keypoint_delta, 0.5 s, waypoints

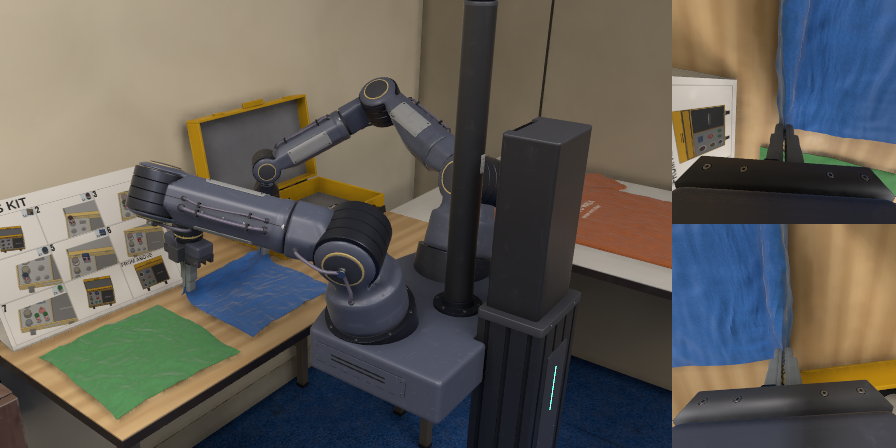R -180 731 1597, -7 100 6, -79 -9 61, 2. L -329 731 1404, -8 100 6, 78 9 -61, 2. Base. Camera 778, 0 38 92, 100 0 0

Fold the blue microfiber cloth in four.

R545462465469496523477491517 L545462465468496526476491520 B500500500
